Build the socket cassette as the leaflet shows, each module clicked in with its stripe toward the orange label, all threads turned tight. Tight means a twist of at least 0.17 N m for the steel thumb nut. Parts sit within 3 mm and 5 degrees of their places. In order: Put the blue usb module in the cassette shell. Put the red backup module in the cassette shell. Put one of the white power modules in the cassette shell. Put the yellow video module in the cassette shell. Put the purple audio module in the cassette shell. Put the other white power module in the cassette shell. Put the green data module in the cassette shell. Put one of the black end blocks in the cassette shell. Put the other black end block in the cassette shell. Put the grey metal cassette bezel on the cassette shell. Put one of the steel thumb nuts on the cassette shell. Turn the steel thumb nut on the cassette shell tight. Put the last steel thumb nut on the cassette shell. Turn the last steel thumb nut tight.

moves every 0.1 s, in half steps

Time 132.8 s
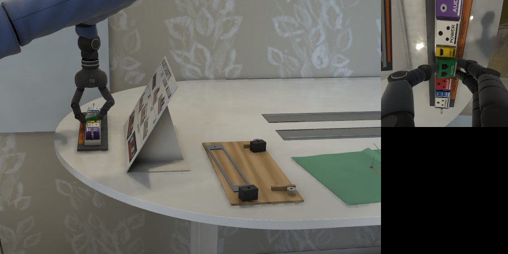C519 R418654728501600502401502487039t500474672i515535679m485535679e472524646

R498520501
R498512501e505510497
R497504499e505502492
R497488499
R498472501
R497470499t500524492i500478493m500478493
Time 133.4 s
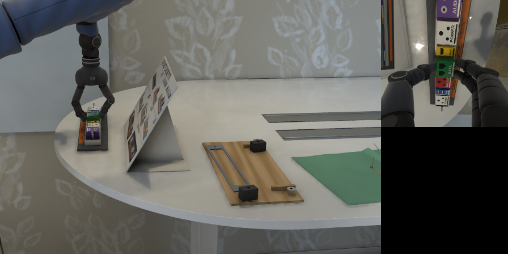C519 R418652728500600501401500487039t500469675i515531678m485531678e472522644

R495476499
Rt500527490i500481494m500481494
hold
R498498501
hold
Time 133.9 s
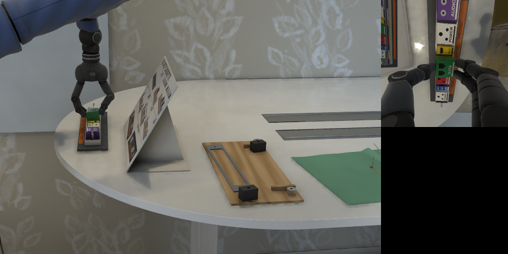C519 R418649728499600501401499487039t500470675i515531678m485531678e472520643

hold
hold
R497498502499500503500
R497498502497500507500
R501502502497500514500
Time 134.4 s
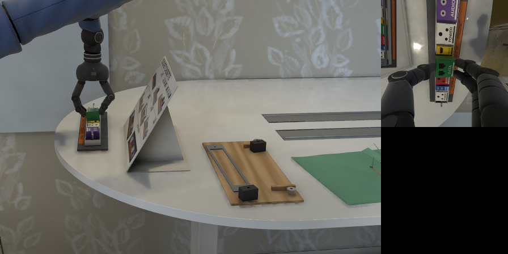C519 R418649728496600500401496487039t500470675i515531678m485531678e473521643

R502504503496498516500
R501512502498498513500
R498516501500500507500
R496518500
R497518502
